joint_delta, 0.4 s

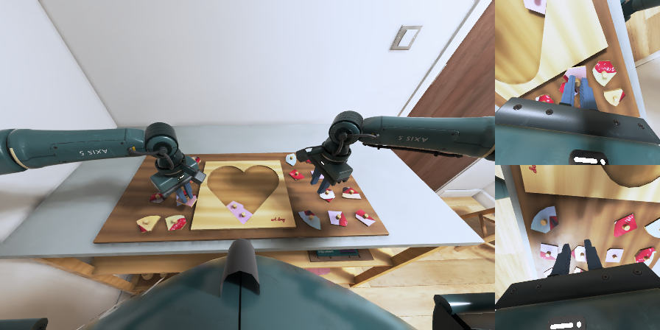R joints 99 53 -109 111 -90 76 -50, 430 -234 88, 1 0 -100, 96 29 1, 27. L joints 92 46 -104 114 -93 79 -65, 408 174 76, 0 0 -100, -73 68 0, 11. Torso joints 365. Base. Camera 111 -3 496, 71 -2 -70, -3 -100 0

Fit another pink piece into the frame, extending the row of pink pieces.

R516620480430508508285500 L485341521403509506395489 B500500500
